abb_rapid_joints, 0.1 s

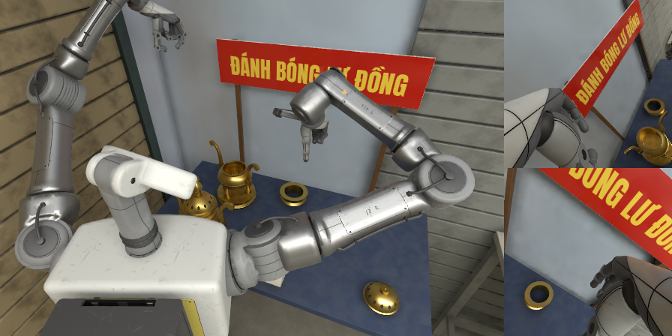R joints 72 98 -39 119 -96 94 -116, 485 -379 393, 0 0 -100, 90 -43 0, 66, tips 10 1 136, 16 106 132, 5 62 107, -12 47 91. L joints 118 40 -53 55 103 -93 0, 688 58 646, 0 0 -100, -62 79 1, 15, tips 16 -28 122, 18 -73 123, 7 -47 80, -11 -43 71. Torso joints 700. Base. Camera -305 -232 944, 78 4 -62, 2 -100 -3
T_ROB_R: MoveAbsJ [72.1,98.5,-38.5,118.6,-96.1,94.2,-116.0], vmax, fine, tool0;
T_ROB_R: g_MoveTo 66.4;
T_ROB_R: Set_thumb [10.4,1.4,135.6];
T_ROB_R: Set_index [16.4,106.5,132.1];
T_ROB_R: Set_middle [4.7,61.5,106.7];
T_ROB_R: Set_ring [-11.8,46.8,91.4];
T_ROB_L: MoveAbsJ [117.7,39.5,-53.2,54.8,103.5,-93.4,0.4], vmax, fine, tool0;
T_ROB_L: g_MoveTo 15.2;
T_ROB_L: Set_thumb [16.0,-28.5,122.3];
T_ROB_L: Set_index [17.6,-72.6,123.3];
T_ROB_L: Set_middle [6.9,-47.2,80.0];
T_ROB_L: Set_ring [-10.6,-43.3,71.4];
Set_torso [700.4];
Set_base [0.0,0.0,0.0];

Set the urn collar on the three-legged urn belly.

T_ROB_R: g_MoveTo 103.7;
T_ROB_R: Set_thumb [5.4,-38.6,115.6];
T_ROB_R: Set_index [24.4,137.5,116.1];
T_ROB_R: Set_middle [5.7,136.5,115.7];
T_ROB_R: Set_ring [-14.8,135.7,113.4];
T_ROB_L: g_MoveTo 14.9;
T_ROB_L: Set_thumb [16.3,-28.7,122.1];
T_ROB_L: Set_index [17.4,-72.4,123.3];
T_ROB_L: Set_middle [6.9,-47.3,80.2];
T_ROB_L: Set_ring [-10.7,-43.3,71.5];
Set_base [-0.1,-0.1,0.0];
